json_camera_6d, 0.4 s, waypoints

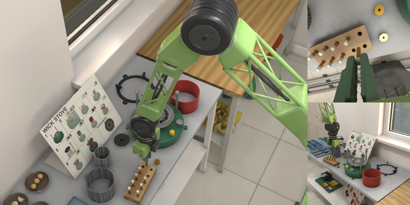R -26 209 1607, -1 66 75, 52 -64 57, 8. Base. Camera 1445, 0 -66 -75
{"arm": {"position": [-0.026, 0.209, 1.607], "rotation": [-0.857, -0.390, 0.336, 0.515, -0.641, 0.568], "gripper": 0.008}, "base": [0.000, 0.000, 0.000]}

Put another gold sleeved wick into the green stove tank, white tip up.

{"arm": {"position": [-0.045, 0.120, 1.647], "rotation": [-0.840, -0.412, 0.353, 0.543, -0.632, 0.554], "gripper": 0.006}, "base": [0.000, 0.000, 0.000]}
